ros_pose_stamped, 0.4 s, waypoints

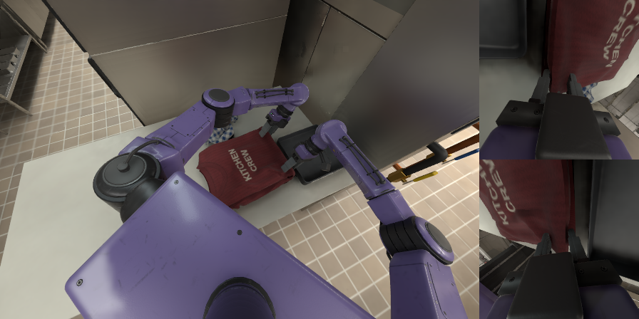R 452 40 70, -46 26 -85, 74 -41 -52, 36. L 548 210 68, -46 25 -85, -74 42 52, 36. Base. Head 36 62. Camera 103 38 676, 38 28 -88, 59 -81 0
right_pose: {position: {x: 0.4521, y: 0.0404, z: 0.0696}, orientation: {x: -0.829, y: -0.488, z: 0.137, w: 0.235}}
right_gripper: {position: 0.0363}
left_pose: {position: {x: 0.5480, y: 0.2104, z: 0.0684}, orientation: {x: 0.487, y: -0.830, z: -0.231, w: 0.141}}
left_gripper: {position: 0.0364}
base: {forward: 0.0000, left: 0.0000, turn_left: 0.000}
head: {pan: 0.628, tilt: 1.081}

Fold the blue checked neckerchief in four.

right_pose: {position: {x: 0.4891, y: 0.0187, z: 0.0890}, orientation: {x: -0.860, y: -0.505, z: 0.037, w: 0.062}}
left_pose: {position: {x: 0.5844, y: 0.1889, z: 0.0878}, orientation: {x: 0.505, y: -0.860, z: -0.064, w: 0.036}}
head: {pan: 0.626, tilt: 1.082}
